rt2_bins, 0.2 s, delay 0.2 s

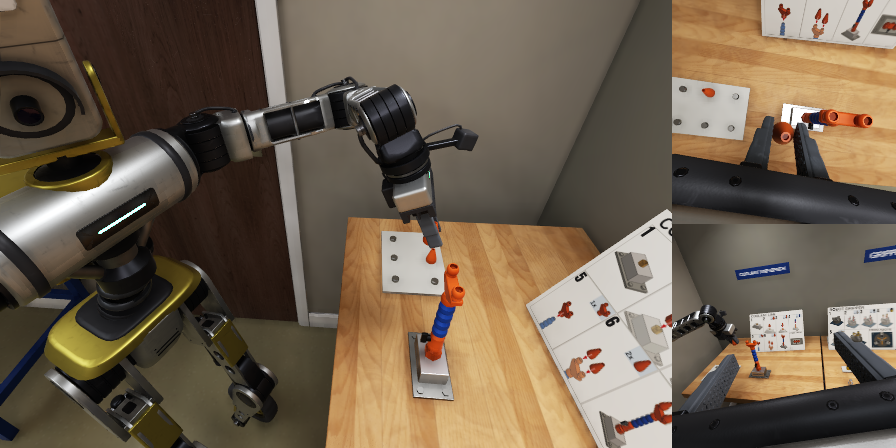R 237 -291 507, 82 56 -10, 57 -82 9, 110. L 496 245 259, 41 13 -90, 31 -95 0, 24. Base. Camera 555 -197 624, -36 68 -64, 89 46 -1

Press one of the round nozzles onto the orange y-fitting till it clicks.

0 128 128 128 128 128 128 0 137 104 132 128 129 125 255 128 128 128
